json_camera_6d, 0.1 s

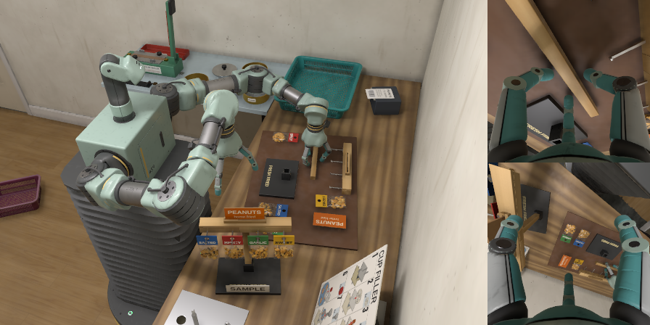R -46 27 1279, 5 74 67, 31 -65 69, 142, tips 0 -82 147, 71 41 147, -71 41 147. L 272 -17 1714, 5 73 68, 98 9 -17, 54, tips 0 35 147, 30 -17 146, -30 -17 146. Base. Camera 1950, -5 -74 -68
{"right": {"position": [-0.046, 0.027, 1.279], "rotation": [-0.949, -0.175, 0.264, 0.312, -0.654, 0.689], "gripper": 0.142, "thumb": [0.000, -0.082, 0.147], "index": [0.071, 0.041, 0.147], "middle": [-0.071, 0.041, 0.147]}, "left": {"position": [0.272, -0.017, 1.714], "rotation": [0.183, -0.673, 0.717, 0.982, 0.086, -0.170], "gripper": 0.054, "thumb": [0.000, 0.035, 0.147], "index": [0.030, -0.017, 0.146], "middle": [-0.030, -0.017, 0.146]}, "base": [0.000, 0.000, 0.000]}

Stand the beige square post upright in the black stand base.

{"right": {"position": [-0.046, 0.027, 1.279], "rotation": [-0.948, -0.174, 0.265, 0.312, -0.654, 0.689], "gripper": 0.142, "thumb": [0.000, -0.082, 0.147], "index": [0.071, 0.041, 0.147], "middle": [-0.071, 0.041, 0.147]}, "left": {"position": [0.273, -0.017, 1.714], "rotation": [0.183, -0.673, 0.717, 0.982, 0.085, -0.171], "gripper": 0.053, "thumb": [0.000, 0.033, 0.147], "index": [0.029, -0.017, 0.146], "middle": [-0.028, -0.017, 0.146]}, "base": [0.000, 0.000, 0.000]}
